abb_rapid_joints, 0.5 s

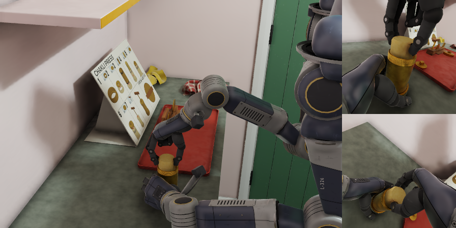R joints -79 27 45 98 -31 -80 16, 437 61 926, 0 0 -100, 98 17 0, 36, tips 15 21 124, 24 72 125, 6 72 125, -10 41 61, -22 40 55. L joints -4 -7 10 84 75 -55 -38, 429 51 825, 1 -79 -61, -96 17 -23, 76, tips 15 -1 124, 21 -93 125, 4 -92 125, -12 -93 122, -27 -93 108. Torso joints 638. Base. Camera 121 926 1511, 30 -85 -44, -94 -35 3
T_ROB_R: MoveAbsJ [-78.6,26.7,45.1,98.1,-31.2,-80.4,15.5], vmax, fine, tool0;
T_ROB_R: g_MoveTo 36.4;
T_ROB_R: Set_thumb [14.9,21.0,124.1];
T_ROB_R: Set_index [23.6,72.5,125.2];
T_ROB_R: Set_middle [6.0,72.3,124.6];
T_ROB_R: Set_ring [-9.9,41.0,60.8];
T_ROB_R: Set_little [-21.6,40.5,55.1];
T_ROB_L: MoveAbsJ [-3.6,-6.6,9.6,83.6,75.2,-55.4,-38.3], vmax, fine, tool0;
T_ROB_L: g_MoveTo 76.2;
T_ROB_L: Set_thumb [15.5,-1.3,124.4];
T_ROB_L: Set_index [21.2,-92.7,125.2];
T_ROB_L: Set_middle [3.7,-92.3,124.9];
T_ROB_L: Set_ring [-12.2,-93.5,122.1];
T_ROB_L: Set_little [-27.3,-93.2,107.7];
Set_torso [637.9];
Set_base [0.0,0.0,0.0];

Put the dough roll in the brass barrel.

T_ROB_R: MoveAbsJ [-78.5,26.7,45.2,98.1,-31.2,-80.3,15.5], vmax, fine, tool0;
T_ROB_R: g_MoveTo 54.6;
T_ROB_R: Set_thumb [15.0,11.3,124.5];
T_ROB_R: Set_index [23.7,82.1,125.4];
T_ROB_R: Set_middle [6.0,82.1,125.7];
T_ROB_R: Set_ring [-9.8,41.5,64.4];
T_ROB_R: Set_little [-21.3,40.1,57.7];
T_ROB_L: g_MoveTo 76.3;
T_ROB_L: Set_thumb [15.4,-1.5,124.4];
T_ROB_L: Set_index [21.3,-92.5,125.3];
T_ROB_L: Set_middle [3.7,-92.4,124.8];
T_ROB_L: Set_ring [-12.2,-93.6,122.0];
T_ROB_L: Set_little [-27.7,-94.7,107.6];
